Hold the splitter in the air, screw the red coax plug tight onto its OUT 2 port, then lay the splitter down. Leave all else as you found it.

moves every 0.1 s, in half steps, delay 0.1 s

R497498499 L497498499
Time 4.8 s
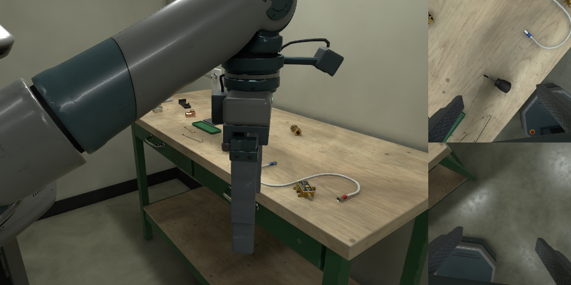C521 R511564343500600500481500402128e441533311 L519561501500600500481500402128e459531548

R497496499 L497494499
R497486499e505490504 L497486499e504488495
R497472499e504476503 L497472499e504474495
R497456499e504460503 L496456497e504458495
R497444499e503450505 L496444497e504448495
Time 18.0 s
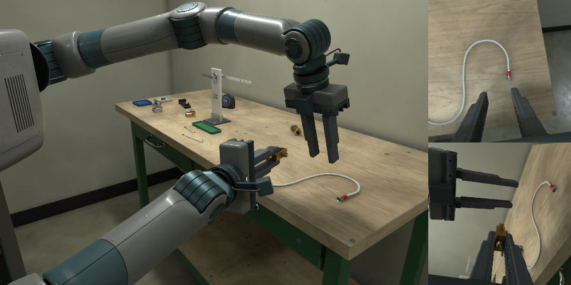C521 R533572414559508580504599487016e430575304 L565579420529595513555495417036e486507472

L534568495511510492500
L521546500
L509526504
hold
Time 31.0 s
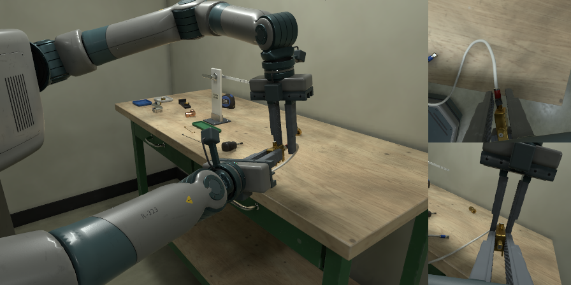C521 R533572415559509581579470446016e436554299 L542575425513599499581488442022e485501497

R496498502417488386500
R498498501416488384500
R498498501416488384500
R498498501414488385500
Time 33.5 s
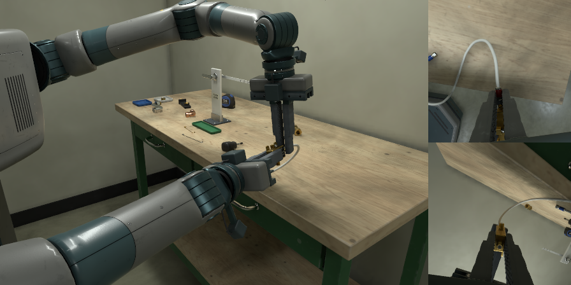C521 R533572415560508580421524557016e435557299 L541575425513599498580489442010e485501497

R495498503586510615500
R495498503587510617500
R495498503587510617500
R496496505587510617500
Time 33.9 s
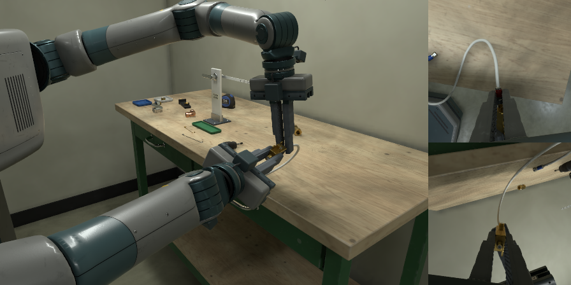C521 R533572415560508580434449555016e435557299 L541575425513599498581489442010e485501497

R494496506587510617500
R494496506587510617500
R495496503586510615500
R495496503588510614500
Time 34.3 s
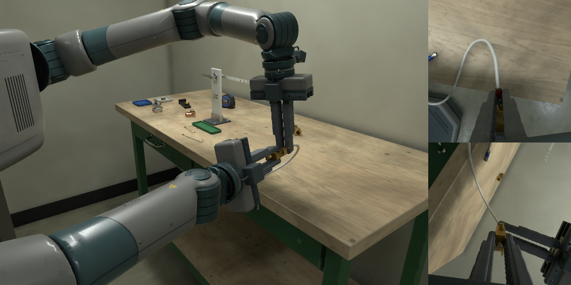C521 R533572415560509580489402519016e435556299 L541575426513599498581489442010e485501497

R495496503588510616500
R495496503588510616500
R495496503588508616500
R496496505588510616500
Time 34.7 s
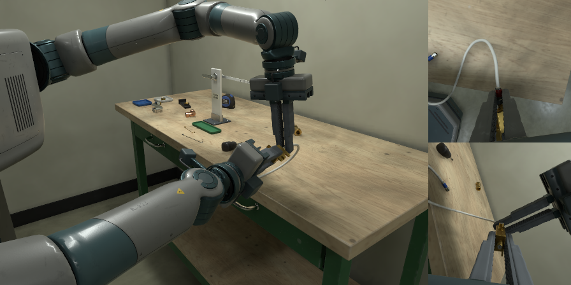C521 R533572415560509579550419471016e435556299 L541575426513599498581489442010e485501497

R497496504588510616500
R497496504588510616500
R496496502588510616500
R496496502588510614500
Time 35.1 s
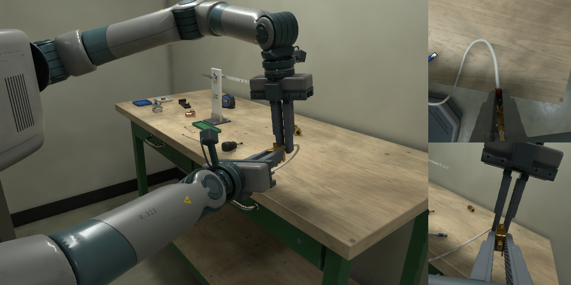C521 R533572415560509580580488441016e435556299 L541575426513599498581488442010e485501497

R496496502586510615500
R496498502586510615500e513468502
R496498502585512613500e515460503
R495498503585512613500
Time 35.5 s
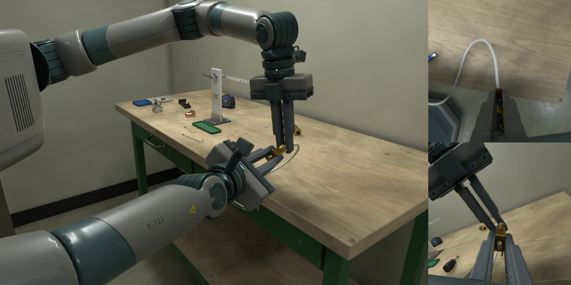C521 R533572415559509580558565451016e436554299 L541575425513599498581488442010e485501497

R495498503586512615500
R495498503588512618500
R496498505584512611500
R496498505570510594500
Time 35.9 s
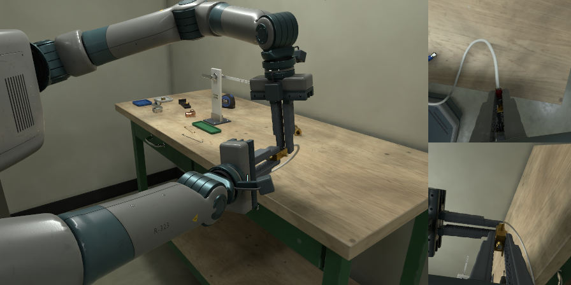C521 R533572415559508580498600491016e438547299 L541575425513599498581488442010e485501497

R495498503554508573500
R495498503531504544500
hold
hold
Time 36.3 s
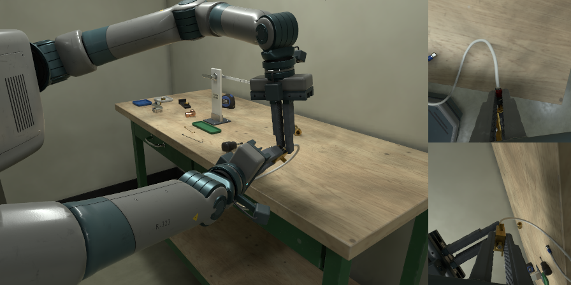C521 R533572415559508580454585525016e439543299 L541575425513599498581488442010e485501497

R495498503501500502500
L498498501500500500500
hold
hold
hold
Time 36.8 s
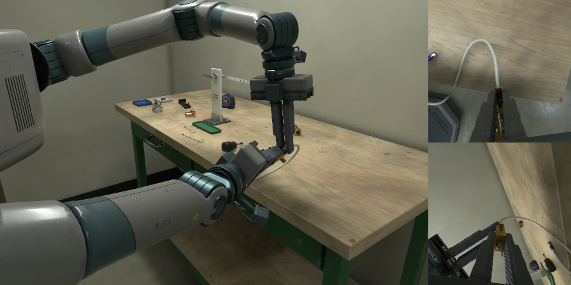C521 R533572415559508580452583527016e439543299 L541575425513599498581488442010e485501497

hold
R493500504
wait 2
R493498504
hold
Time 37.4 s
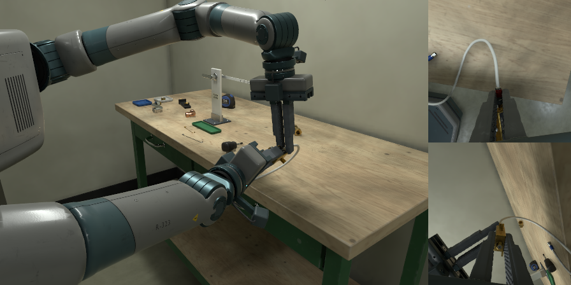C521 R533572415559508580452583527016e439544299 L541575425513599498581489442010e485501497

hold
hold
L498496501500500500511
hold
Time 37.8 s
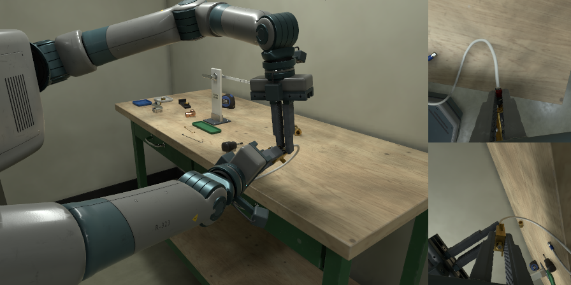C521 R533572415559508580452583527016e439544299 L541575425513599498581489442010e485501497

hold
hold
R496496505492500490500
R496496505480498472500
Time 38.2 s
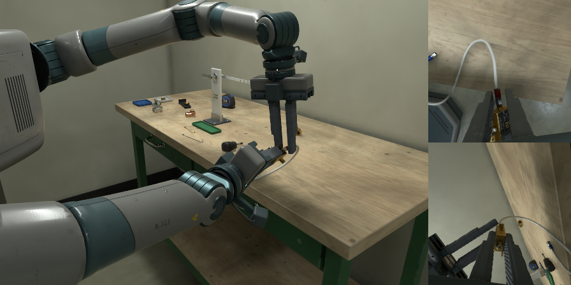C521 R533572415559508580452583527016e439544299 L542575425513599498581489442021e485501497

R495498503460494444500e502506504
R496496502440492416500e502506504
R496496502425490397500
R496496502418488388500
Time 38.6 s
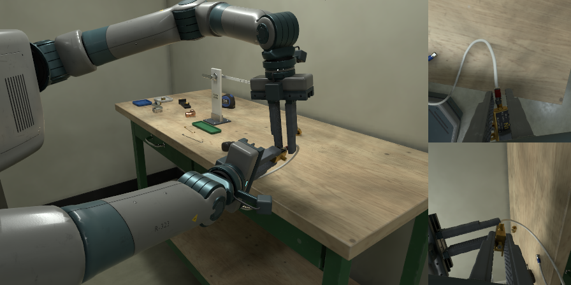C521 R533572415559508580482598504016e439545299 L541575425513599498581489442021e485501497

R495496503413488383500
R495496503412488382500
R495498503413488383500
R496496502415488382500
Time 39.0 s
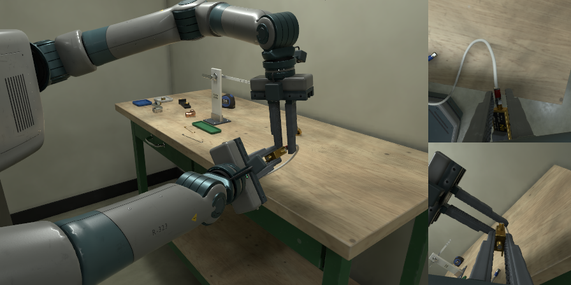C521 R533572415559508580546579459016e437551299 L541575425513599498581489442021e485501497

R497496504413488383500
R497496504413488383500
R497496504413488383500
R496496502415488382500
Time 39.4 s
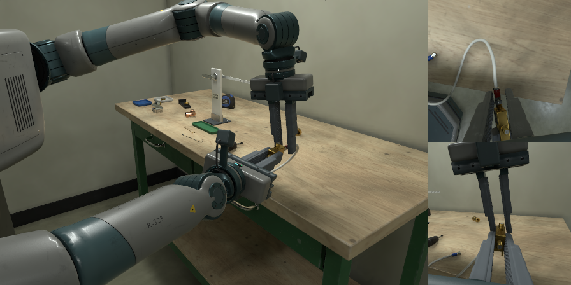C521 R533572415559509580580507441016e436554299 L541575425513599498581489442021e485501497

R496498502415488382500
R496498502413488383500
R496498502413488383500
R496496502413488383500
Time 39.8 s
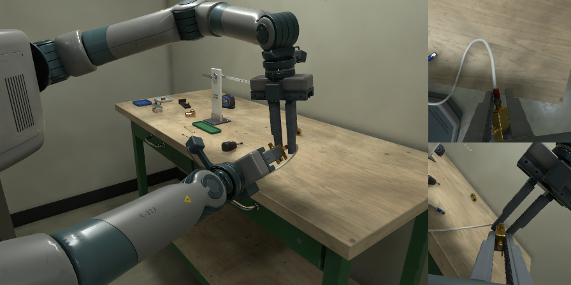C521 R533572415559509580562431462016e436556299 L541575425513599498581489442021e485501497

R496496502413488383500
R498498501413488383500
R498498501413488383500
R496498502413486383500
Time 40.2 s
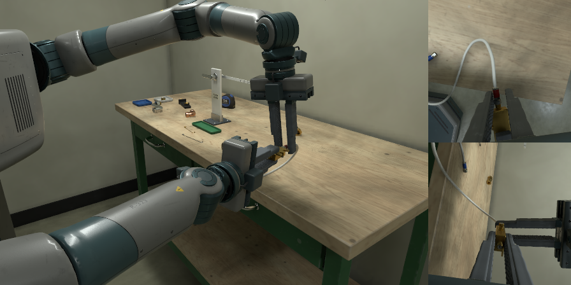C521 R533572415559509580502400510016e436556299 L541575425513599498581489442021e485501497

R496498502413486383500
R496498502413486383500
R497500499414488385500
R497498499416488384500
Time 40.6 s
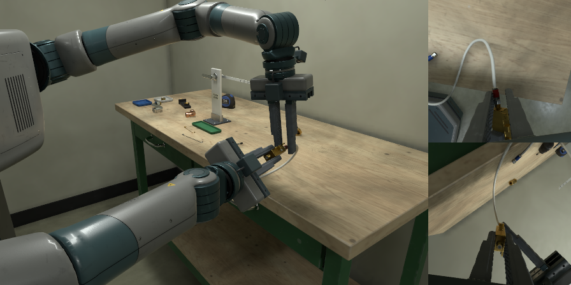C521 R533572415559509580441437551016e436556299 L541575425513599498581489442021e485501497

R498498501415488382500
R498498501413486383500
R498498501413486383500
R498498501413488383500
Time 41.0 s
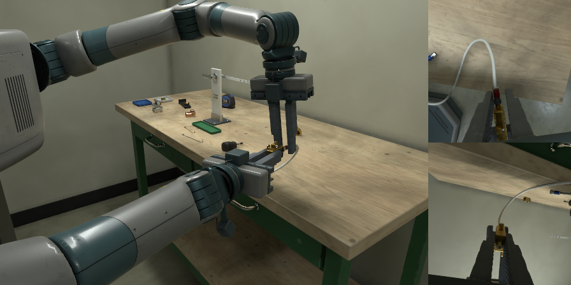C521 R533572415559508580420515558016e435557299 L541575425513599498581489442021e485501497

R498498501422490395500
R498496501437492414500
R498496501457494442500 L498498501500500500479
R496498502476496470500
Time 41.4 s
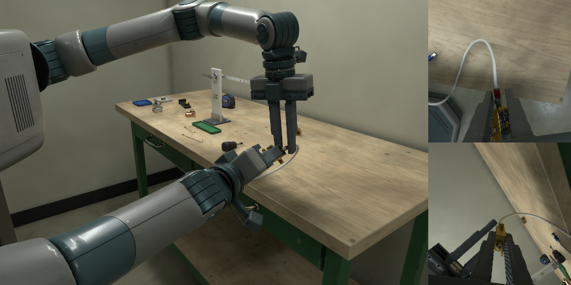C521 R533572415559508580445577533016e435557299 L541575425513599498581489442019e485501497

hold
hold
hold
hold
R493496504515500519500
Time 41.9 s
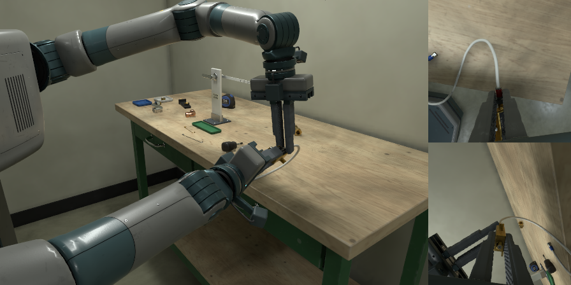C521 R533572415560508580452584527016e435558299 L541575425512599498581489442012e485501497

R494496506529504541500
R494496506553506571500
R494496506569508592500
R494496506582510608500
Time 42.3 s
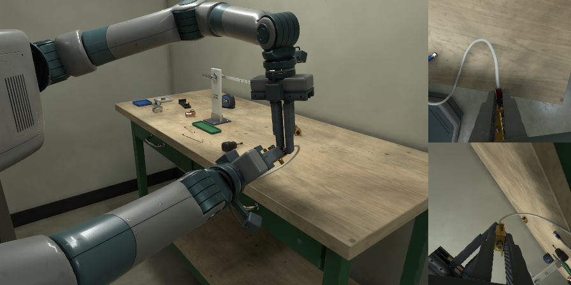C521 R533572415560508580435563542016e436556299 L541575425512599498581489442012e485501497

R493498504585510613500
R493496504587510617500
R494496506587510617500
R492496507587510617500
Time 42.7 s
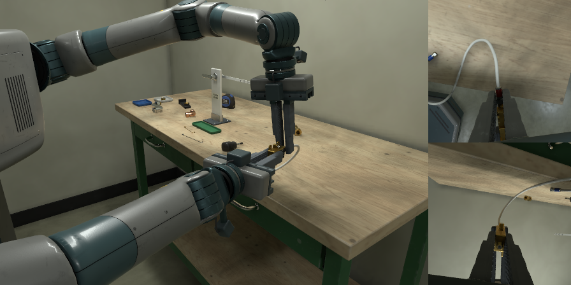C521 R533572415560508579421489561016e435556299 L541575425512599498581489442012e485502497

R492496507587510617500
R492496507588510616500
R494496506588508616500
R494496506588508616500
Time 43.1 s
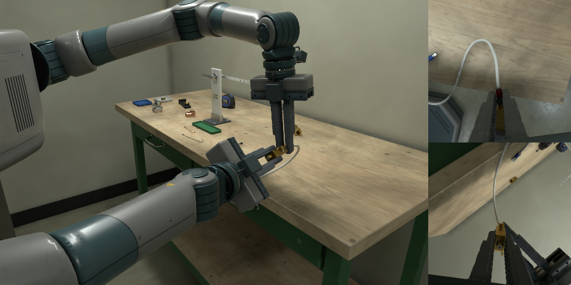C521 R533572415561509579457420542016e436556299 L541575426512599498581489442012e485501497

R494496506588508616500
R494496506588508616500 L500498500499500498500
R494496506588508616500
R494494506588508616500
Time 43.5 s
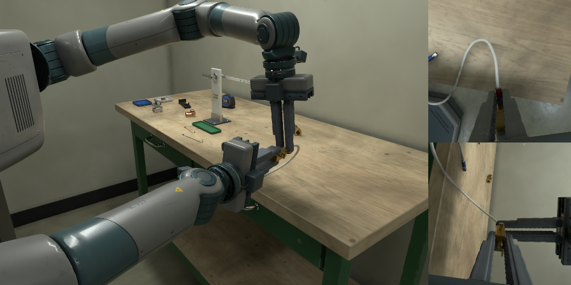C521 R533572415560509579520402496016e436556299 L541575426512599499581489442012e485501497

R494494506588510616500
R494494506588510616500
R493494504588510616500
R493496504588510616500
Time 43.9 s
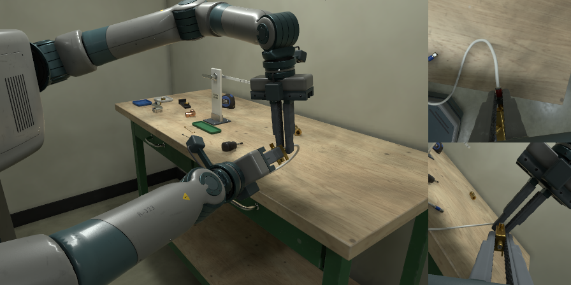C521 R533572415560509579570447453016e436556299 L541575426512599498581489442012e485501497

R495496503588510616500
R496496505590510615500
R496496505590510615500e514470504
R496496505588510616500 Le501500493
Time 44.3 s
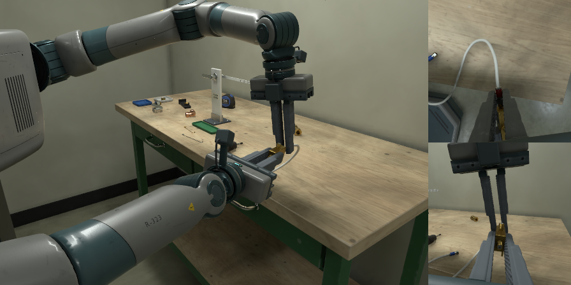C521 R533572415560509580576526440016e436556299 L541575426512599498581489442012e485501497

R496496505588510616500
R493496504589512617500
R493496504585512613500
R493496504572510598500
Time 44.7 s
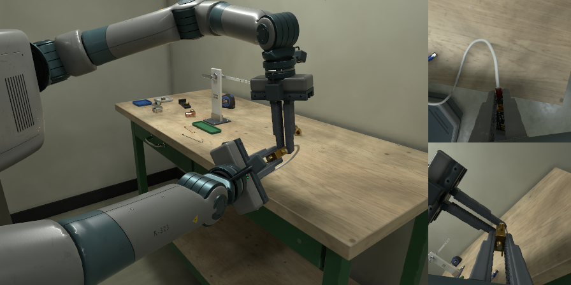C521 R534572415559508580533588467016e437550299 L542575426512599498581489442012e484501497

R494496506556508577500e512466505
R494496506541506555500e509474504
R494498506531504540500e506482503
R493498504524502532500
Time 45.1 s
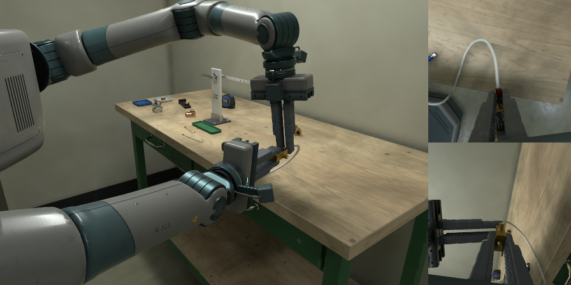C521 R534572415560508580490599498016e439546299 L542575426512599498581489442012e484501497

R493498504522502531500 L497496499
R493498504521502530500
R493498504521502530500
R494498506523502529500
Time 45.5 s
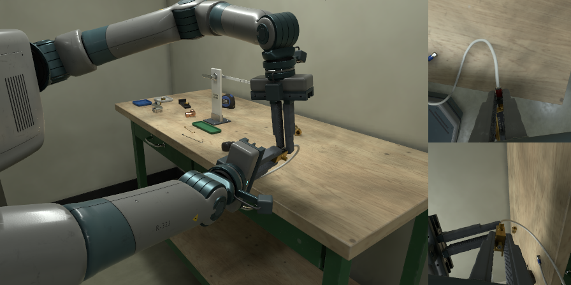C521 R534572415559508580472595511016e439544299 L541575426512599498581489442012e484501497

R494498506521502530500
R494498506521504530500
R494498506520502528500
R491498505520502528500
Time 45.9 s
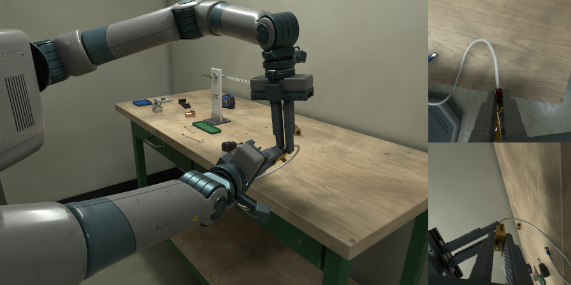C521 R534572415559508580457587523016e439544299 L541575426512599498581489442012e484501497

R492498507520502528500
R492498507521502530500
R492498507521502530500e505494504
R492498507521502530500e508488507
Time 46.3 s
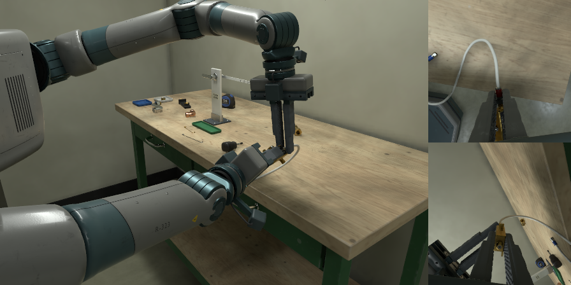C521 R534572415559508580444576534016e439545299 L541575425512599498581489442012e484501497

R492498507520502528500
R492498507513502520500
R492498507508500511500
hold
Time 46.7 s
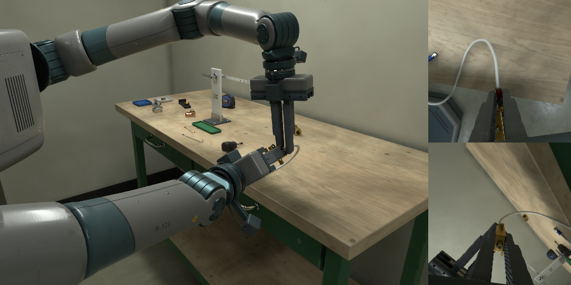C521 R533572415560508580435563542016e439544299 L541575426512599498581489442012e484501497

hold
hold
hold
L498496501499500498510
hold
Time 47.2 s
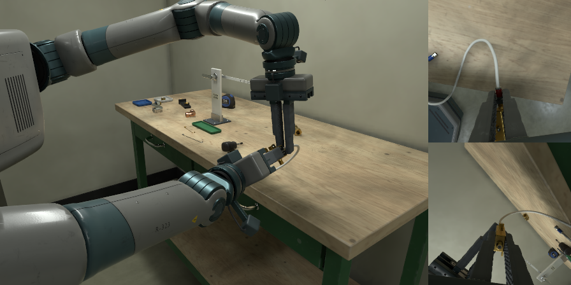C521 R533572415560508580434562543016e439544299 L541575426512599498581489442012e484501497

hold
R496496502
R496496502492500489500
R496496502477498471500
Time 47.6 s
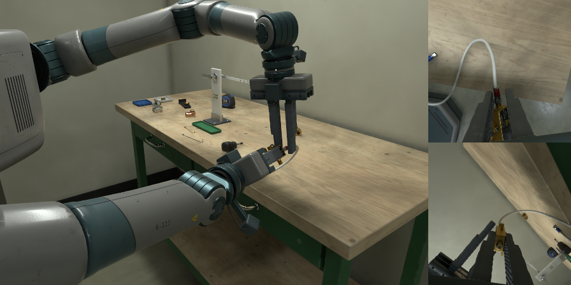C521 R533572415559508580434562542016e439544299 L541575425513599498581488442022e484500497

R496496502459494445500e505496504
R496496502439492417500e506498506
R496496502425488397500
R496498502417488386500e498512501 L498498501
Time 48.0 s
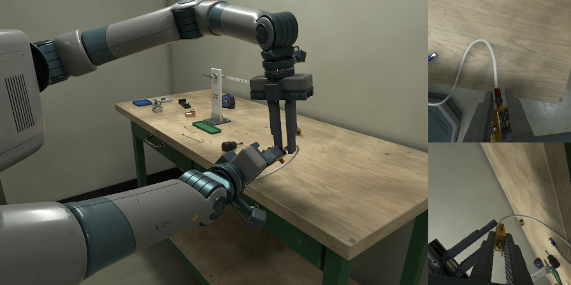C521 R533572415559508580452584527016e439544299 L541575425513599498581488442022e484501497

R496496502413488383500e496522500
R495496503412488382500
R495496503412488382500
R495496503412488382500
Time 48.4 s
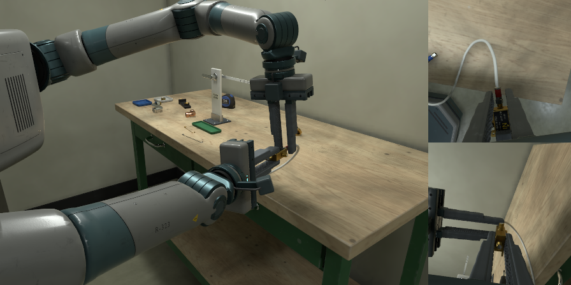C521 R533572415559508580515597479016e438547299 L542575426513599498581488442022e484501497

R495496503421490393500
R497496504436492412500
R497496504456494440500 L498498501500500500478
hold
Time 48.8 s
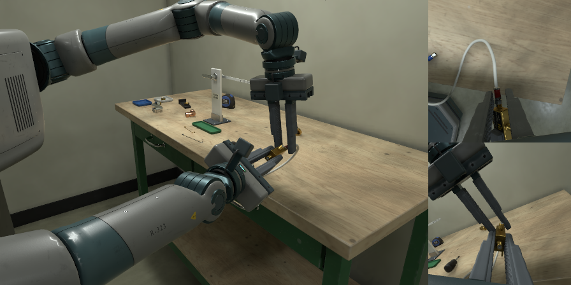C521 R533572415559509580566552446016e436555299 L542575425513599498581488442022e484501497

R496498502491498487500
hold
hold
hold
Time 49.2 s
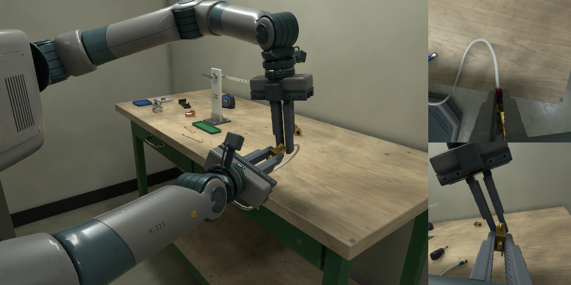C521 R534572415559508580573536442016e436556299 L541575426513599498581489442012e484501497

R493498504509500513500
R493498504519502526500
R493498504526502536500
R493498504530502538500
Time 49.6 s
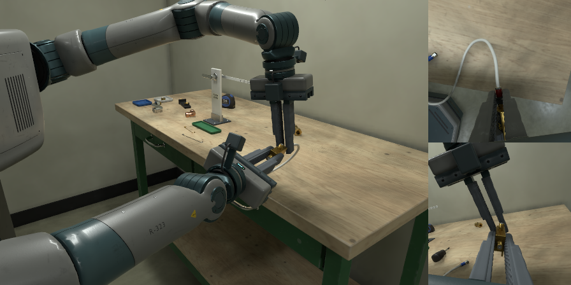C521 R534572415559508580571542443016e436556299 L541575425513599498581489442012e484501497

R494498506531502540500
R494498506531504540500e514468504
R494498506529504541500e514466504 L498498501
R493496504528504539500e510470501
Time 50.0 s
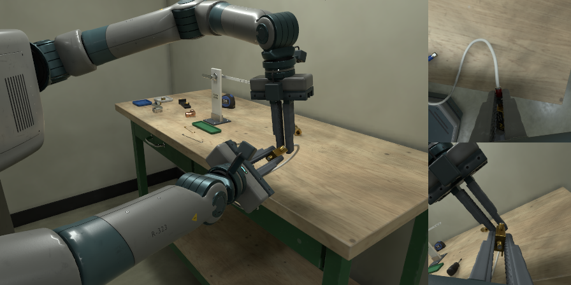C521 R534572415559508580558565451016e437553299 L541575425513599498581489442011e484501497

R493496504528504539500e511468503
R493496504530504538500e508476502
R494498506530504538500e513474507
R494498506528504539500e509480504
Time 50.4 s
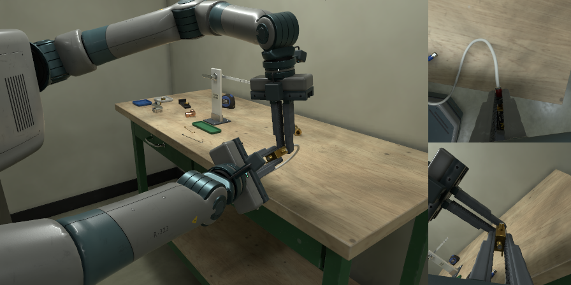C521 R534572415559508580540583462016e438549299 L541575425512599498581489442011e484501497

R495496503494500494500 L498498501500500500500
hold
hold
hold
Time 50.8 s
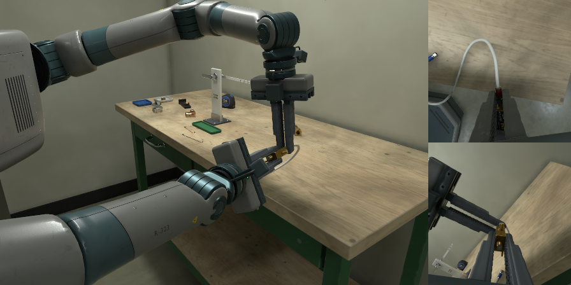C521 R534572415559508580535587465016e438549299 L541575425512599499581489442011e484501496

hold
R495496503504500503500
R495496503507500508500
R495496503508502511500
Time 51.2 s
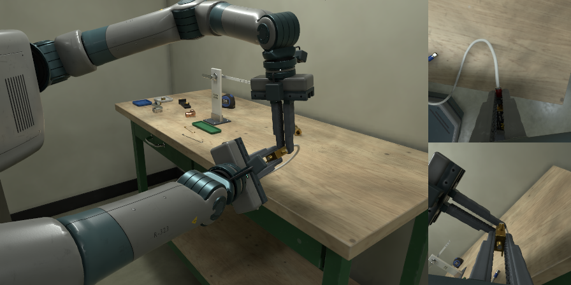C521 R534572415559508580537585463016e438549299 L541575425512599499581490442010e484501496

R495496503508502511500
R495498503508502510500
hold
hold
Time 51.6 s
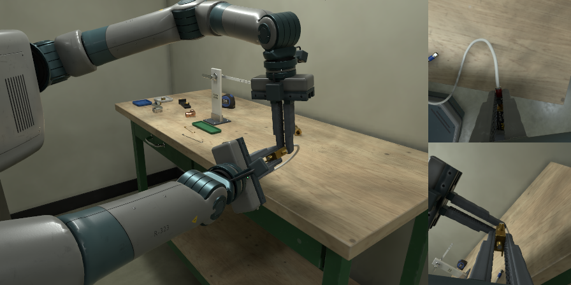C521 R534572415559508580533588467016e438549299 L541575425511599499581490442011e485501496

hold
hold
L498496501499500498539
hold
